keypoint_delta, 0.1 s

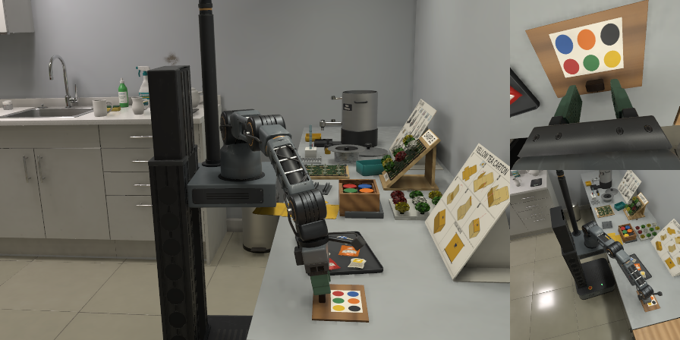R 136 567 1148, 16 99 -2, -13 0 -99, 49. Base. Camera 616, -1 25 97, 100 3 0

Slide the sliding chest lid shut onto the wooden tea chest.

R499519501500501495502500503
